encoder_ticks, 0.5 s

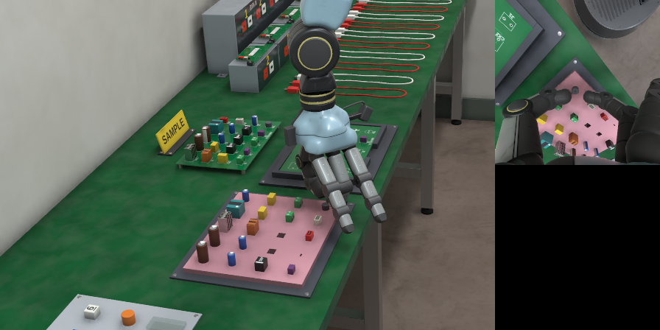R joints -18 32 9 129 -7 20 -114, 487 218 22, -5 2 -100, -83 56 5, 19, tips 0 -22 158, 30 124 157, 0 20 161, -30 125 157. Torso joints 474. Camera -110 1329 736, 50 -74 -45, -85 -52 -9
1840,2417,2146,3521,1973,2281,748,19,0,-22,158,30,124,157,0,20,161,-30,125,157,474

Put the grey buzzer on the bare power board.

1843,2426,2146,3521,1972,2270,747,19,0,-23,158,30,124,157,0,20,160,-30,125,157,474
